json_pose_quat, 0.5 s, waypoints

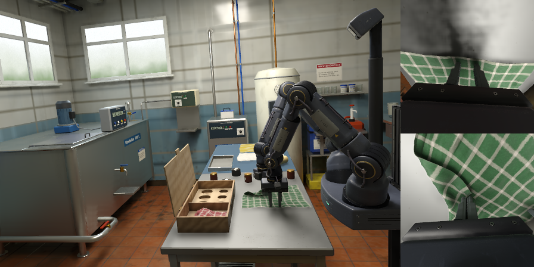R 423 -175 874, 0 0 -100, -61 79 0, 1. L 384 -30 875, 0 -22 -98, 100 -1 0, 29. Base. Camera 468 1398 1433, 16 -98 -15, -99 -15 -8
{"right": {"position": [0.423, -0.175, 0.874], "rotation": [0.001, -0.324, 0.946, 0.002], "gripper": 0.001}, "left": {"position": [0.384, -0.030, 0.875], "rotation": [0.077, 0.707, 0.699, -0.077], "gripper": 0.029}, "base": [0.000, 0.000, 0.000]}

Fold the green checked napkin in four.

{"right": {"position": [0.430, -0.186, 0.902], "rotation": [-0.001, -0.324, 0.946, 0.000], "gripper": 0.004}, "left": {"position": [0.384, -0.029, 0.871], "rotation": [0.075, 0.706, 0.699, -0.078]}}
